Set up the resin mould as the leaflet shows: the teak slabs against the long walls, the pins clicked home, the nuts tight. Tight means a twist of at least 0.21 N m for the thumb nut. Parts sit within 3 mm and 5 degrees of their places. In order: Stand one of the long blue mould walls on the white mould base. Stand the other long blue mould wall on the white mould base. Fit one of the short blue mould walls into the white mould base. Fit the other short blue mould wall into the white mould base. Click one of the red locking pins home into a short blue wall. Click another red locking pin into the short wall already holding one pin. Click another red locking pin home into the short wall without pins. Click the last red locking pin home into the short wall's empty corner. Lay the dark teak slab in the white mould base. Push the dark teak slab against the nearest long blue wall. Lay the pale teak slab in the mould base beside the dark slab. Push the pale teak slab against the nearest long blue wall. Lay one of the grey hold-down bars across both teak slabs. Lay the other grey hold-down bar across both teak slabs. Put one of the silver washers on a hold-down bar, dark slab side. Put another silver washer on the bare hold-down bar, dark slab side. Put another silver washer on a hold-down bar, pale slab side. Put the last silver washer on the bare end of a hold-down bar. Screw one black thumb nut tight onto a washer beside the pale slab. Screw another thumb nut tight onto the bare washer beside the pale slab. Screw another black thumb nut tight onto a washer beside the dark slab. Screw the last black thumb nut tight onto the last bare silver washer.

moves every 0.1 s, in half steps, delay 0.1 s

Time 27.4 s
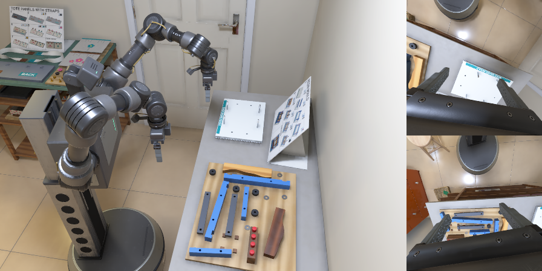C542 R458737493500600500499500600110e418650439 L502755609500600500499500600110e444678633

hold
R500496500 L500496500
R500486500e500488500 L500486500e500488500
R500474500e500472500 L500474500e500474500
R500462500e500460500 L498462499e500460500
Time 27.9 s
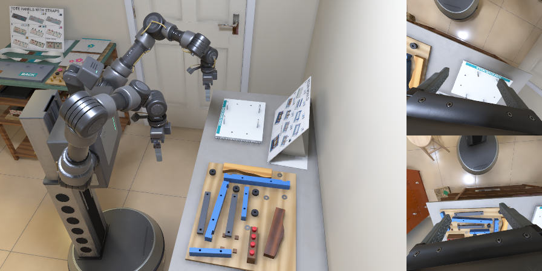C542 R458734493500600500499500600110e418647439 L503752609500600500499500600110e444675633

R498452499e497456500 L497452500e498454499
R498444499e494454500 L500444500e497452497
R500450500e497456500 L500450500e500454497
R500456500e500458500 L500456500e500456500
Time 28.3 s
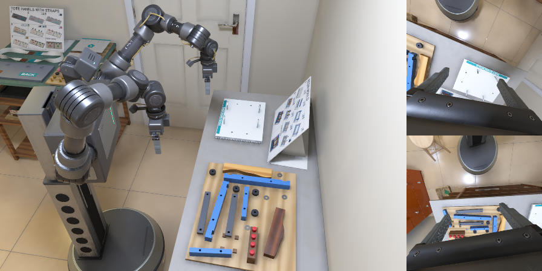C542 R458723493500600500499500600110e417638439 L502741609500600500499500600110e444665632

R500460500e500458500 L500458500e500458500
R500462500e503458500 L500460500e502460501
R500456500e500456500 L500456500e500456500
R500454500e500456500 L500456500e500456500
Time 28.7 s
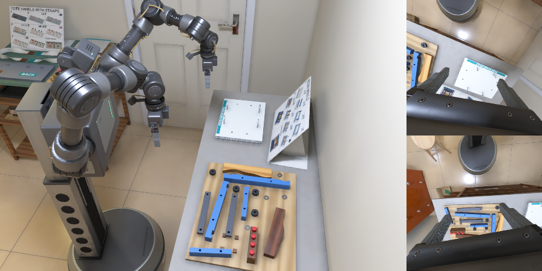C542 R458713493500600500499500600110e417629439 L502731609500600500499500600110e444656633

R500456500e500456500 L500456500e500456500
R497458500e500458500 L500456500e500458500
R500460500e500460500 L500460500e500460500
R500460500e501460498 L500462500e500460500
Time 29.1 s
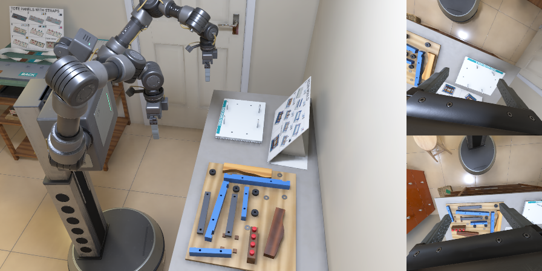C542 R458705493500600500499500600110e417620439 L503723609500600500499500600110e444647632

R500460500e503458500 L498460499e500460500
R500462500e503458500 L500460500e502460501
R500470500e506460500 L500468500e502464504
R500482500e506472500 L500482500e502474504
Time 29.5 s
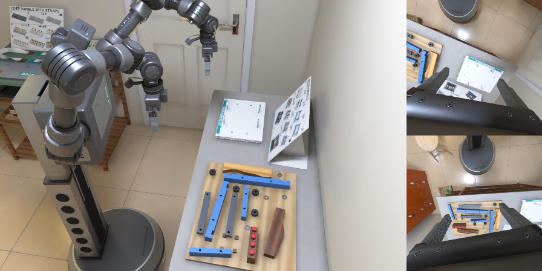C542 R457698493500600500499500600110e418612439 L502716609500600500499500600110e444639633

R500492500
hold
hold
hold
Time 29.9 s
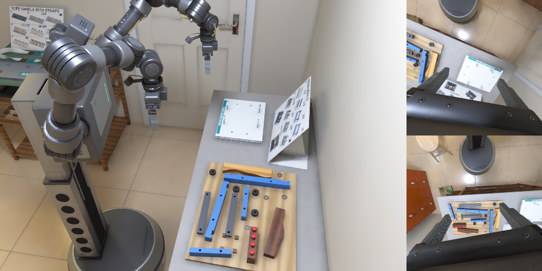C542 R458697493500600500499500600110e418610439 L503715609500600500499500600110e444638633

hold
B502500499
B512500497
B527500494
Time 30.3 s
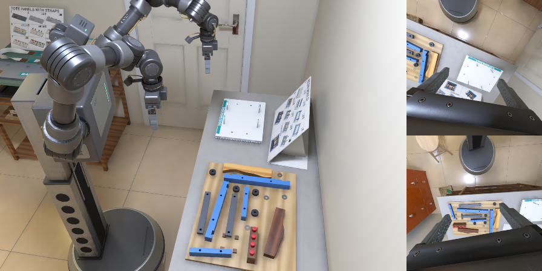C542 R458697493501600500499500600110e420610439 L503714609501600500500500600110e447638633

B542500490
B551499487
B556499486
B555499488
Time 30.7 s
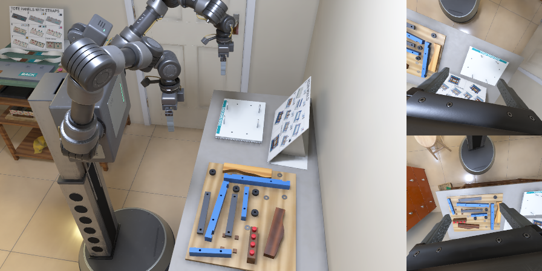C542 R479697489500600500503500600110e437610437 L529715604500600500503500600110e471638630

B549500490
B538500491
B523500494
B509500495
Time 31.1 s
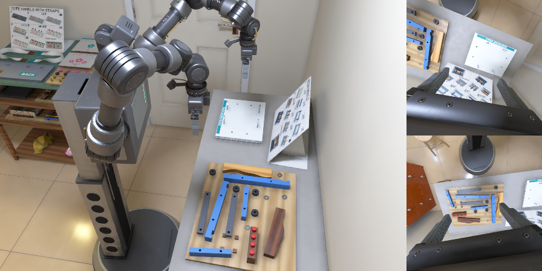C542 R495697486500600500505500600110e451610435 L547716599500600500506500600110e490638627

B501500492
B499500481
L497496497 B499500469
B500500458
